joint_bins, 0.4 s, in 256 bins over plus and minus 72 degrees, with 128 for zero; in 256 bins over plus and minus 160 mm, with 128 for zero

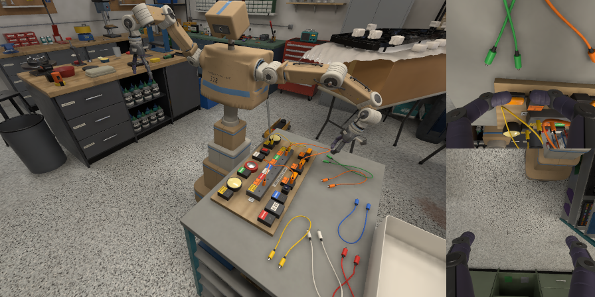R joints 147 10 -146 66 -84 64 31, 430 -290 1221, 2 0 -100, 0 100 0, 126, tips 0 -74 146, 0 74 147. L joints 168 77 77 54 64 59 -33, 48 679 917, 11 -37 -92, 98 20 3, 23, tips 0 20 130, 0 -19 131. Torso joints 525. Base. Camera 1050 724 1551, -64 -48 -60, -60 80 0

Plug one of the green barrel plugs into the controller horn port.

128 128 128 128 128 128 128 255 128 128 128 128 128 128 129 136 130 122 123 128 127 45 128 128 128 128 128 128 128 128 128 128
